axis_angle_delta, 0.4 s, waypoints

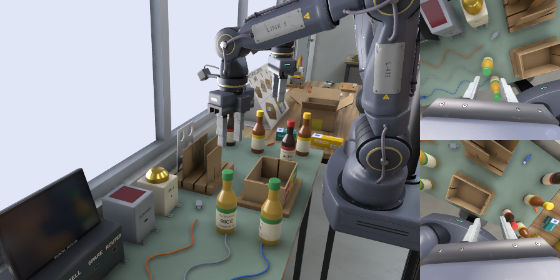R 358 -43 292, 0 0 -100, 53 -84 0, 44. L 394 291 256, 0 0 -100, -38 -92 0, 45. Base. Camera 134 1017 555, 37 -85 -37, -92 -40 2

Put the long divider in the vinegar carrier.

right position: -1.3 -6.1 -3.0; rotation: 0.01 0.00 1.00 30.3
left position: 6.9 -7.8 -2.4; rotation: -0.01 -0.01 -1.00 25.6; gripper: 2.2
